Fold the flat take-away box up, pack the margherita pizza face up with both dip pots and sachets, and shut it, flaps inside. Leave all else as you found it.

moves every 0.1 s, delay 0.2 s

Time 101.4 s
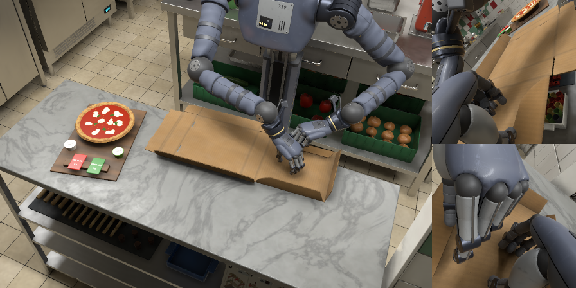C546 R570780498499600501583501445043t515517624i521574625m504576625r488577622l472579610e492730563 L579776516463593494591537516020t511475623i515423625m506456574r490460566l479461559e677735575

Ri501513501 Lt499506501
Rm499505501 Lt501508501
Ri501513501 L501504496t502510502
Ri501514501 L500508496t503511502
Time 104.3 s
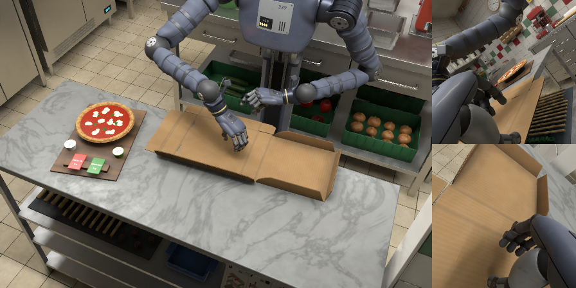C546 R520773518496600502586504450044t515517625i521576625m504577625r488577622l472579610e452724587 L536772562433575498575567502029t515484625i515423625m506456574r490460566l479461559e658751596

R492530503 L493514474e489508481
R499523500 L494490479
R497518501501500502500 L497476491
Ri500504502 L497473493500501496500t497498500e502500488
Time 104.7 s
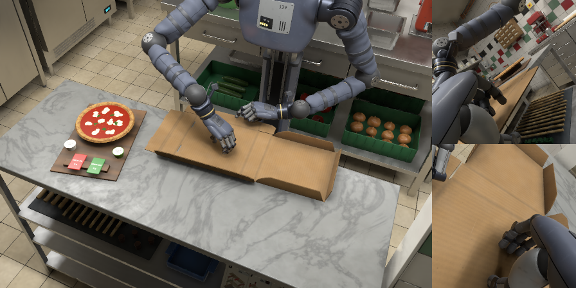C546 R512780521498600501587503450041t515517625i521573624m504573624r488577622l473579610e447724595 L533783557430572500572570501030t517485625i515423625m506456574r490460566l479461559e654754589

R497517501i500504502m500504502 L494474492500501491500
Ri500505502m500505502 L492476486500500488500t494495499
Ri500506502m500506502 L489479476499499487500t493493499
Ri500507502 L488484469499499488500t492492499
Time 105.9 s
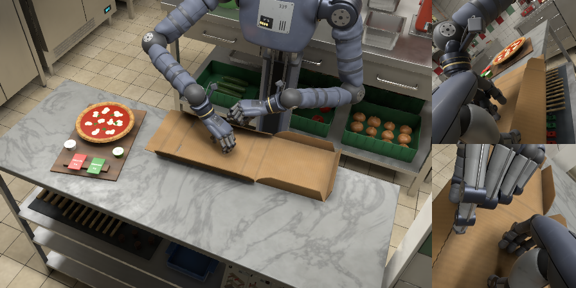C546 R512780521499600500587501450042t515518625i521574625m504575625r488577622l473579610e447725596 L525770540453588500588547501026t516481624i515423625m506456574r490460566l479461559e637760572

Rm500507501 L505496490499497501500t491499499
Ri500512501 L519481480499491502500
L528475467500486503500t494502499
Ri500513501m499504501 L522485452500483502500t502504500e504499502
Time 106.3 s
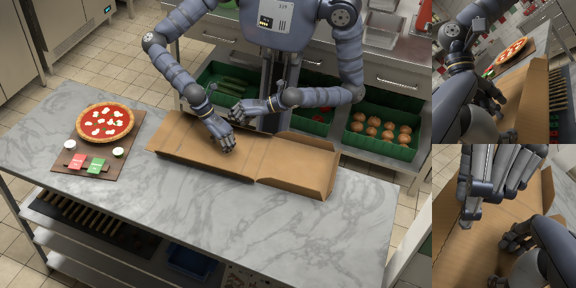C546 R512780521499600500587501450043t515518625i521574626m504578626r488577622l473579610e447725596 L527767538452588498588548503023t510477624i515423625m506456574r490460566l479461559e637760572

Rm499503501 L509497441500481500500t507505501e484505497
Ri500514501 L494503437501480499500t507504501e466509492
Rm500503501 L480504439501480498500t505502501e453509487
Ri500515501m500502501 L467504444502481496500e451503474
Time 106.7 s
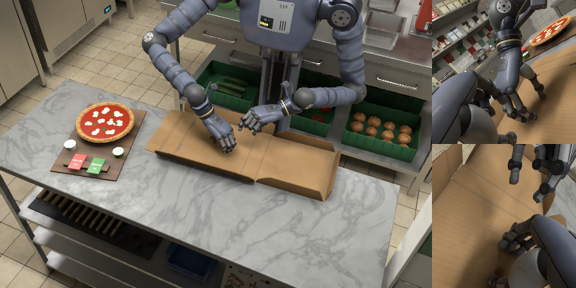C546 R512780521499600500587501450044t515518625i521574625m504579625r488577622l473579610e447725596 L535761517453587485583550526027t511482624i515423625m506456574r490460566l479461559e638760573

L459504448502481496500e456495462
Ri500515500m499501501 L456504449502481496500e458489457
Ri500516500m499500501 L460505457502485495500e463486460
L470509475503492494500e475486468
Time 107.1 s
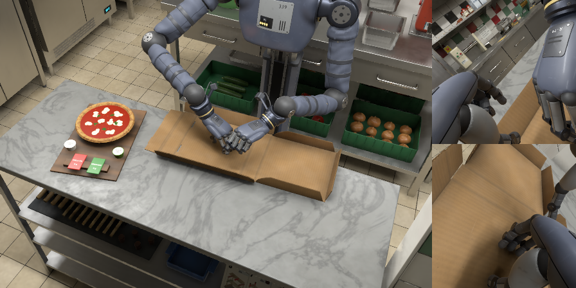C546 R512780521499600500587501450044t515518625i521574625m504579625r488577622l473579610e447725596 L520763493463590476574544551029t515483624i515423625m506456574r490460566l479461559e619761561

Ri500517501m499499502 L481515491504497495500e489489478
L491521498e502494488
Ri500517501m500498502 L498525498500500499500e510497493
Ri500517501 L501526498e511498494
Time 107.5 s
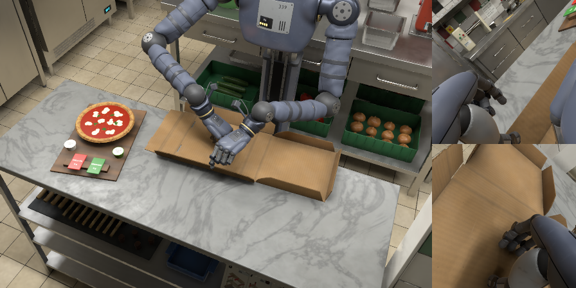C546 R512780521499600500587501451044t515518624i521574625m504579625r488577622l473579610e447725596 L509767485472593477571537560029t515483625i515423625m506456574r490460566l479461559e607755547

Ri500518501 L500521499e510497495
Rm500498502 L500512500501500500500e508497495
L501505504500500501500e508500500
Rm499497501 L503502510497500504500
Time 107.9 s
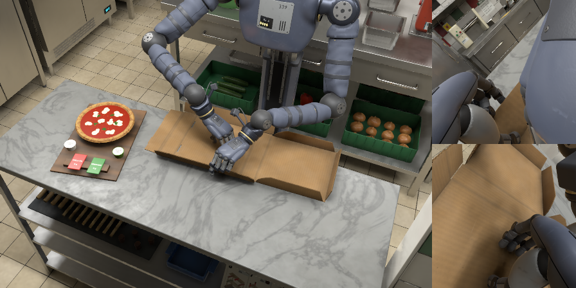C546 R512780521499600500587501451044t515518625i521575625m504578625r488577622l473579610e447725596 L510776486473593476571536560029t515483625i515423625m506456574r490460566l479461559e612754544

Ri500517500 L505501514495500507500
L506501515494500508500
Rm500497501 L504504512494500506500
Rm500496501 L501512505497500503500
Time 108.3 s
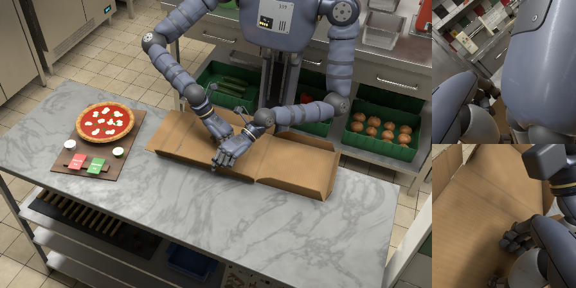C546 R512780521499600500587501451045t515518625i521576626m504578626r488577622l473579610e447725596 L511776491466589471568545558029t515483625i515422625m506456574r490460566l479461559e616756548

L500517500t501502500i500502500
Li500503500
Rm500496500 L499515497t502507501
Ri501514500m500496500 L497514497t502509501i500506500
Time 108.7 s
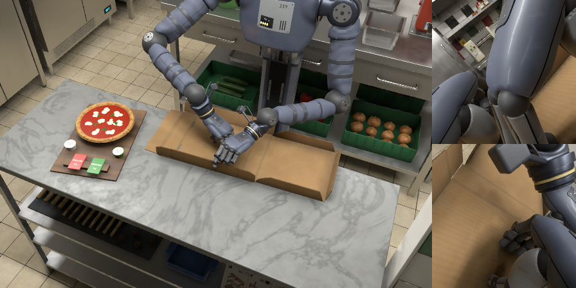C546 R512780521499600499587501451045t515518625i521578626m504577626r488577622l473579610e447725596 L512777494461586467565551556025t514478623i515419625m506456574r490460566l479461559e619759555

Lt503511502
R496518501i501513500m500496500 L498506496t503512502i500506500
L498484495t504512502i501506500
Ri501512500m500495500 L499466487502500498500t504513501
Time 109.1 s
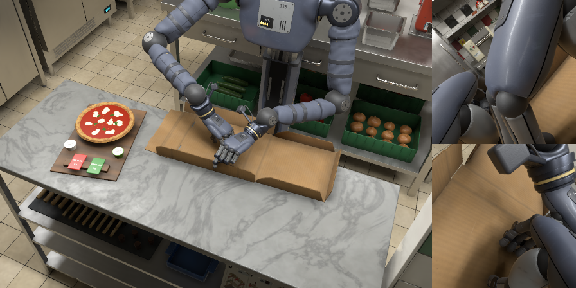C546 R512780521499600499587501450045t515518625i521578625m504577625r488577622l473579610e447725596 L512777494462586467566551556024t513478623i514421625m506456574r490460566l479461559e619759555

R498518501 L500464469504500496500t501502500
R498518501t499499500i501510501 L498479463506500493500t498496500i500499500
L490498475507500492500t498494500i500497500
Ri500510501 L486513491506500494500
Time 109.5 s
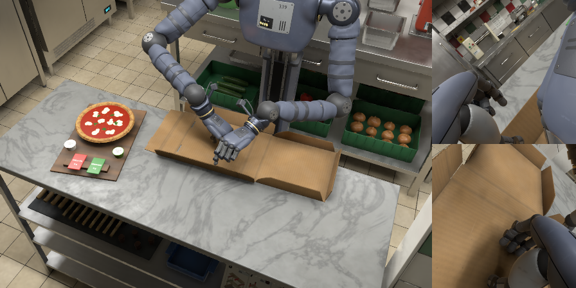C546 R512780521499600499587501450045t515517625i521579625m504576625r488577622l473579610e447725596 L512764486466589471568545558033t517489625i515426625m506456574r490460566l479461559e617755546

L491521498i500498500
Ri500510501m500499501 L498525499
Ri500508501 L500525499
L500521500
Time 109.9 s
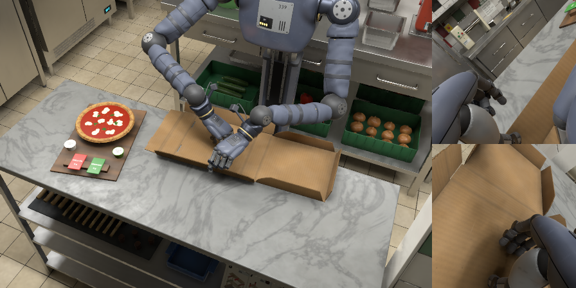C546 R512780521499600500587500450044t515518624i521579625m504574625r488577622l473579610e447725596 L508770482472593477571536560030t515484625i515423625m506456574r490460566l479461559e611751539

Rm500500501 L500513500t499499499
Ri499508501m500501500 L502508504499500500500
Ri499507501m501501500 L504506511497500504500
Rm501502500 L506502517494500507500
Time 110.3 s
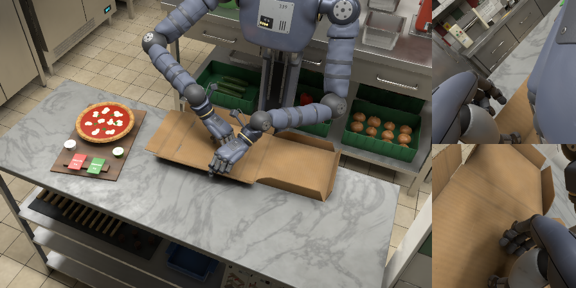C546 R512780521499600500587501450044t515517624i521579625m504574625r488577622l473579610e447725596 L509776484472593476571537560029t515484624i515423625m506456574r490460566l479461559e611752542

Ri499506502 L507501521493500508500
Rm500503501 L506504519495500507500e514510524
Rt501500500i500506501 L503512509
Ri500506501m499501500 L500517501t501498500
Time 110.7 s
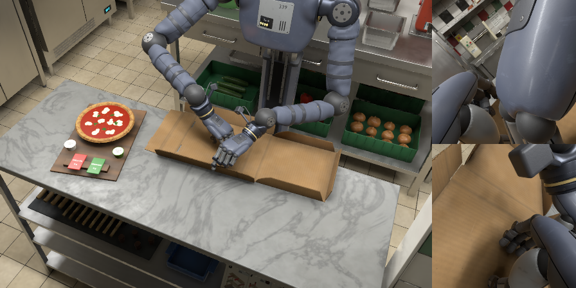C546 R512780521499600500587500450044t515517624i521578626m505575625r488577622l473579610e447725596 L511776492463588469567548557030t515483624i515420625m506456574r490460566l479461559e617757551

Ri500505500 L499516498t502496500i501508499m500500498r500500498l500500499
Lt502496500i501510499m500500497r500500497l500500497
L498512496500500499500m500500497l501500497
R496518501i501504501 L498511497t501502501i501506500m500500497r500500497
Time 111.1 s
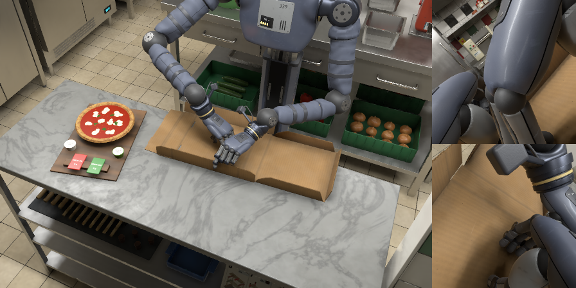C546 R512780521499600500587500450045t515517624i520578626m504577625r488577622l473579610e447725596 L512778494461586467566551556020t515474622i515422625m506456573r490460565l479461559e619759555

Lt500504502i500503501m500500497r500500497l500500498
Rt499500500e505507499 Lt500506502i500501501m500500497l500499498
Ri501503501e511518504 Lt500507502m500500499r500499499l500499499
Re516526507 Li501500500m500501501r500499501l500500501
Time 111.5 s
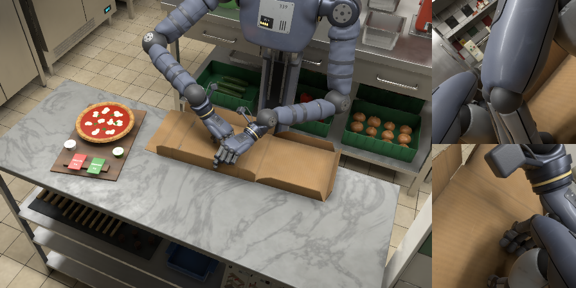C546 R512780521499600500587501450045t515517624i521578625m504577625r488577622l473579610e447725596 L512778494461586466565551555017t515472623i515425625m506456569r490460562l479461556e619759555

R497518501i500502501m501500500e520528507 Lt500508502m500501502l500500502
Rm501499500e522528507 Lm500501503r500500502
Ri500501501e525528507 L499511497i500501500r500500502l500500502
Re527527507 Lt500509502i500501500m500500502
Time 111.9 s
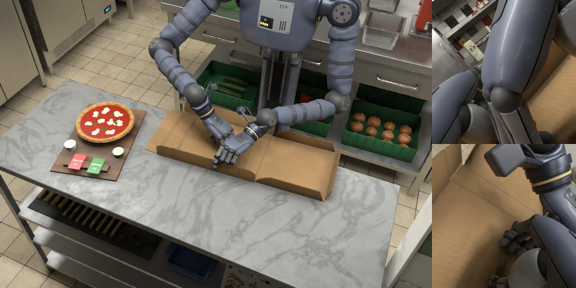C546 R512780521499600500587500450045t515517624i521578625m504577625r488577622l473579610e452733599 L512778494461586467565551556017t515472623i515423626m506457570r490459562l479460556e619759555

Rt501500500e528526506
Ri500501501m499500500e530525506 Lr500500501
Ri500500501e530522505 Lm500500502l501500501
hold
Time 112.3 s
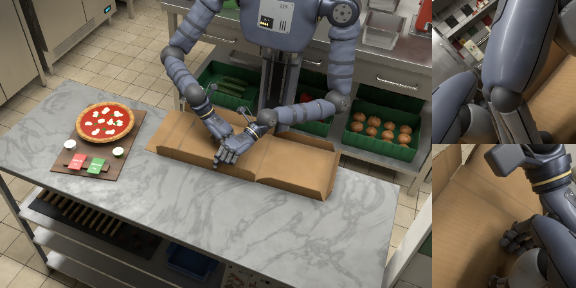C546 R512780521499600500587500450045t515517624i521578625m505576625r488577622l473579610e462744602 L512778494461586467565551556017t515472623i515422626m506457571r490459564l478460558e619759555

Re509506501
Ri501500501 Lm500499501
Ri501499501
hold
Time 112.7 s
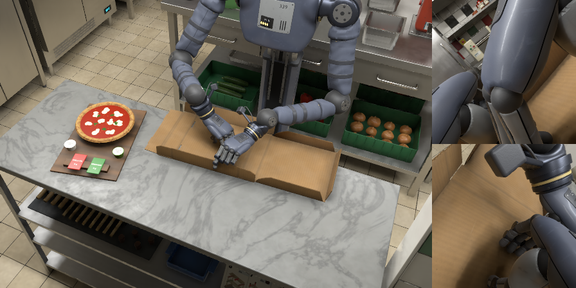C546 R512780521499600500587500450045t515517624i521578625m504576625r488577622l473579610e470750603 L512778494461586467565551556017t515472623i515421626m506457572r490459565l479460559e619759555

R496512502
R496491502
R495468500503500503500i501497501
R489451494499501499500i500498500
R478455491496502494500i499499499
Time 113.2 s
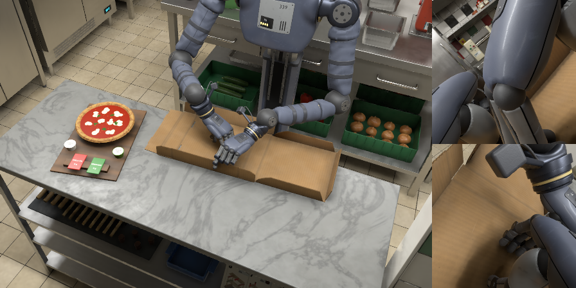C546 R512778522497600502587503450045t515517624i521578626m504576625r488577622l473579610e469749603 L512778494461586467565551556018t515472623i515421626m506457572r490459565l479460559e619759555

R463473487492504488500
R450491482489505484500
R444501480487506482500
R443504480487506482500e500503510
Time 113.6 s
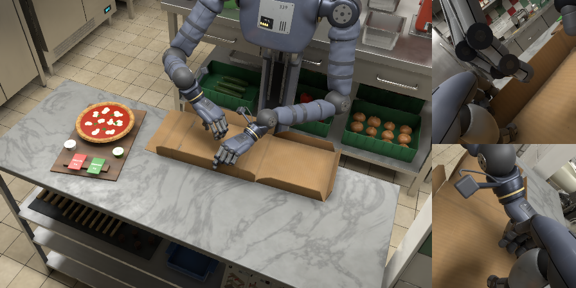C546 R503760518507600495585492448044t515517624i521576626m504576625r488577622l473579610e464745601 L512778493461586467565551556018t516472623i514421626m506457572r490459565l479460559e619759555

R444506480488506482500
R445506480487506482500
R445506480487506483500
R450510482489505485500
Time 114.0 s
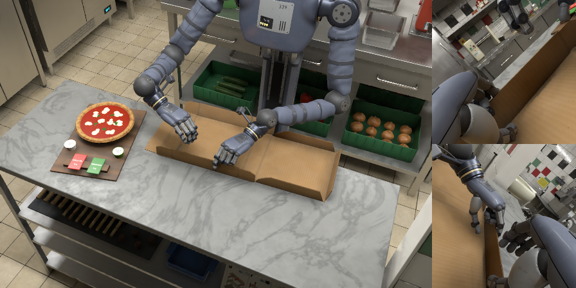C546 R479760509532591474573459445044t515517624i521576625m504576625r488577622l473579610e462745605 L512778493461586467565551556018t516472623i514421626m506456573r490459565l479460559e619759555

R471524488493503491500
R492533498
R504524510
R508509518
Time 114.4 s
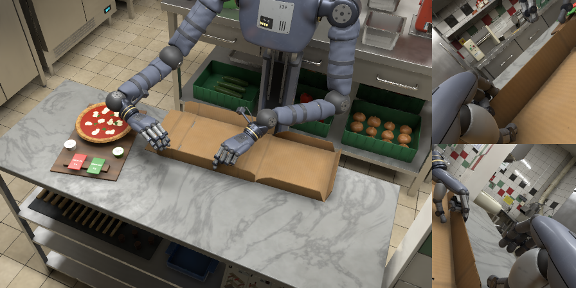C546 R460765502549576457557435450044t515517624i521576625m504576625r488577622l473579610e462742597 L512778493461586467565551556018t516472623i514421626m506457572r490459565l479460559e619759555

R516503520
R524502517
R531501508501500499500
R532501496t501500500
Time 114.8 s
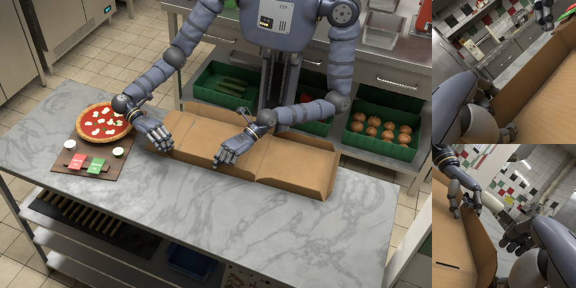C546 R464770509548577457558436450043t515517624i521576625m504576625r488577622l473579610e465747605 L512778493461586467565551556018t516472623i514421626m506456572r490459565l479460559e619759555

R528501486
R521500479
R513499476
R507500479
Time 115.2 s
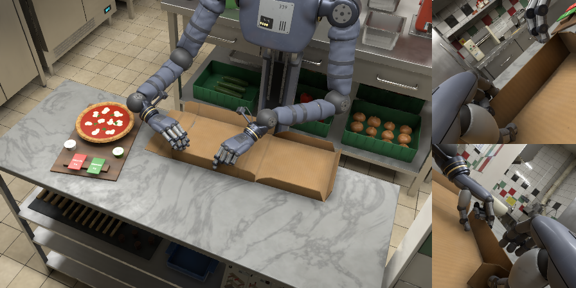C546 R478770509548577457557436449044t514516624i521576625m504576625r488577622l473579610e471752609 L512778493461586467565551556018t516472623i514421626m506456572r490459565l479460559e619759555

R501501487t500502500
hold
hold
Rt497503500
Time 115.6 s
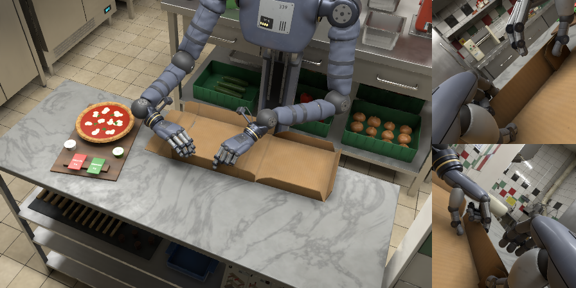C546 R482769501548577458557436449045t518515625i521576625m504576625r488577622l473579610e473751603 L512778493461586467565551556018t516472623i514421626m506456573r490459565l479460559e619759555

Rt496504500
hold
Rt495504499
Rt495505499
R500497500
R500481510499499500500t494505499
R500468523499497500500
R500478541500496500500
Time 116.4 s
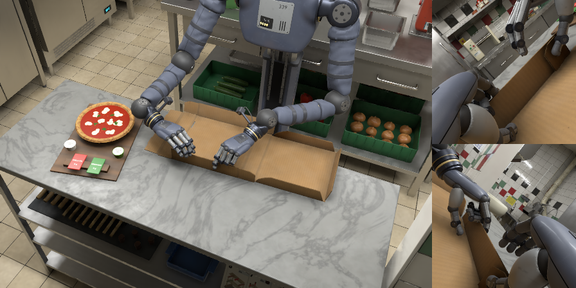C546 R482769502548577458557436449044t516517624i521576625m504576625r488577622l473579610e473751603 L512778493461586467565551556018t516472623i514421626m506456573r490459565l479460559e619759555

R501495553501495500500t502499500
R502502558501494499500t503497501
R502503558500493499500t503497501
R502504558500493500500
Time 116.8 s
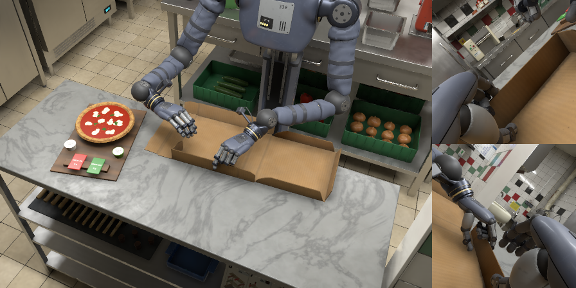C546 R483760518550577460560436452040t512521624i521576625m504576625r488577622l473579610e470753617 L512778493461586467565551556018t516472623i514421626m506456573r490459565l479460559e619759555

R502504558501494500500t501499500
R502504558501494499500
R502504559500493499500
R501503559500493499500
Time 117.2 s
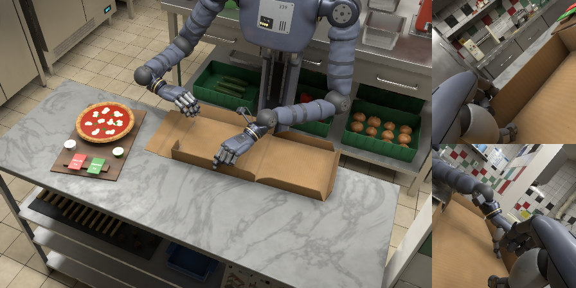C546 R484760545553577464564436458043t514518625i521576625m504576625r488577622l473579610e471753639 L512778493461586467565551556018t516472623i514421626m506456573r490459565l479460559e619759555

R501507552501494499500
R501522530501496500500
R498532504
R491523479
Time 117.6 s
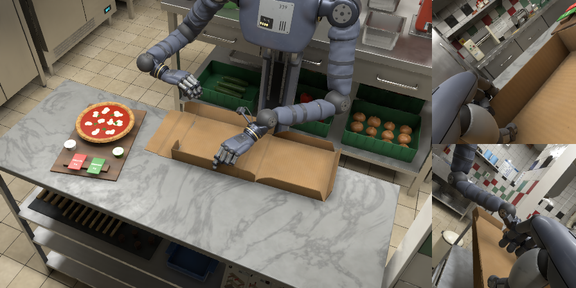C546 R486762570556576469567436464044t515517624i521576625m504576625r488577622l473579610e475749659 L512778493461586467565551556018t516472623i514421626m506456573r490459565l479460559e619759555

R488508464
R495501461
R506500465
R518500473
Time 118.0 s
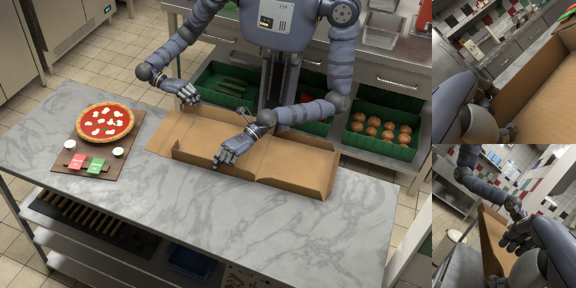C546 R483770565557576470568436465044t516517624i521576625m504576625r488577622l473579610e473751652 L512778493461586467565551556018t516472623i514421626m506456573r490459565l479460559e619759555

R526500481
R529500491
R528500500t499501500
R523499507t499502500
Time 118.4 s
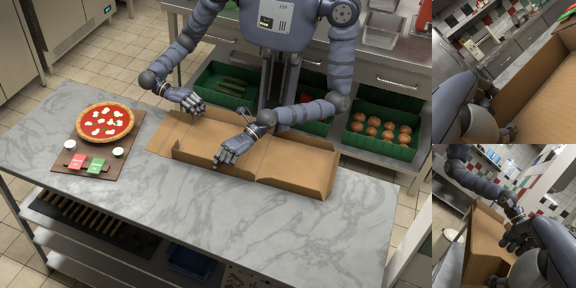C546 R490770553557577471568436465044t516516624i521576625m504576625r488577622l473579610e474754644 L512778493461586467565551556018t516471623i514421626m506456573r490459565l479460559e619759555

R517499510
R509500506
R502501501t501501500
hold
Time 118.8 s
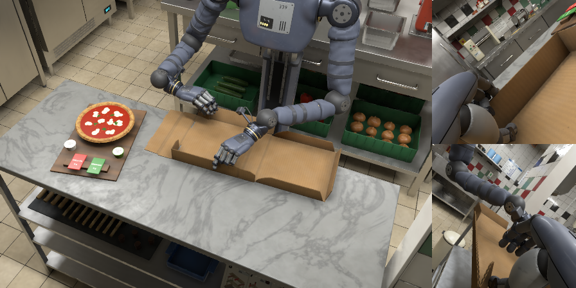C546 R501770555557577470568436465044t514517624i521576625m504576625r488577622l473579610e479756648 L512778493461586467565551556018t516471623i514421626m506456573r490459565l479460559e619759555

Rt502501500
R499501499
hold
Rt502500500
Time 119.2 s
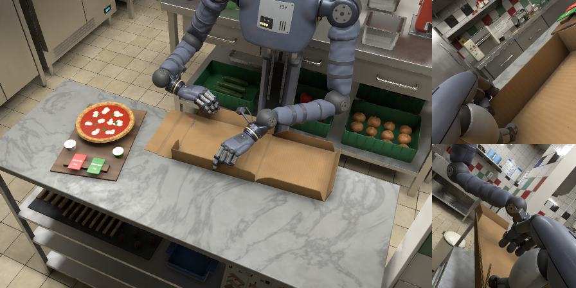C546 R502770556557577470568436465043t514518624i521576625m504576625r488577622l473579610e480756649 L512778493461586467565551556018t516471623i514421626m506456573r490459565l479460559e619759555

hold
hold
hold
R498501498
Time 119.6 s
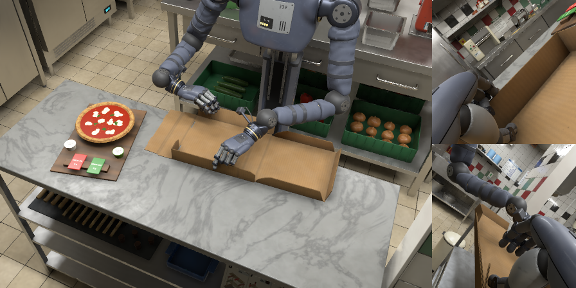C546 R502770556557577470568436465043t515518624i521576625m504576625r488577622l473579610e480756649 L512778493461586467565551556018t516471623i514421626m506456573r490459565l479460559e619759555

R498502498t501499500
hold
R499501498
hold
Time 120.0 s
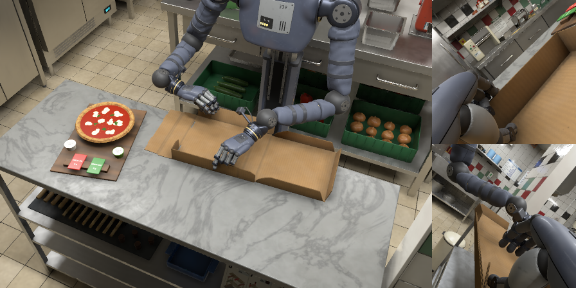C546 R501770556557577470568436465043t515518624i521576625m504576625r488577622l473579610e480756649 L512778493461586467565551556018t516471623i514421626m506456573r490459565l479460559e619759555

hold
R493485503500504500500t500499500
R486472508500509500500
R478479514500515500500
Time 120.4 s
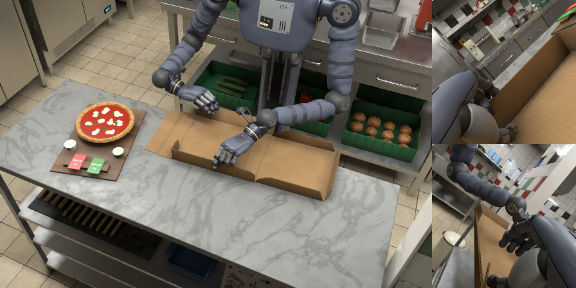C546 R501769556557577470568436464043t516517624i521576625m504576625r488577622l473579610e480756648 L512778493461586467565551556018t516472623i514421626m506456573r490459565l479460559e619759555

R471493519500520499500
R468501521500523499500
R468504520500523499500
R468509518500523500500
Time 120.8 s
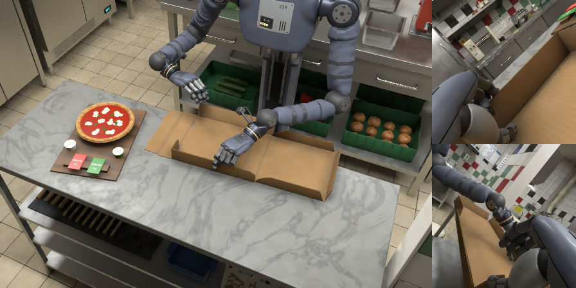C546 R490761563547576456556436448044t515517624i521576625m504576625r488577622l473579610e483752661 L512778493461586467565551556018t516472623i514421626m506456573r490459565l479460559e619759555

R468514517500522500500
R471524513501520500500
R475534508501518500500
R479541503500514500500
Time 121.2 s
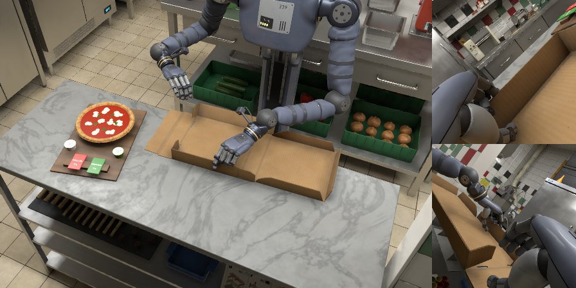C546 R476766571530576442535435432044t515517624i521576625m504576625r488577622l473579610e497750673 L512778493461586467565551556018t516471623i514421626m506456573r490459565l479460559e619759555

R483540498500511500500e511505494
R488525490501507500500e496501499
R492509485501504501500e490502497
R494501482500503501500e492504493
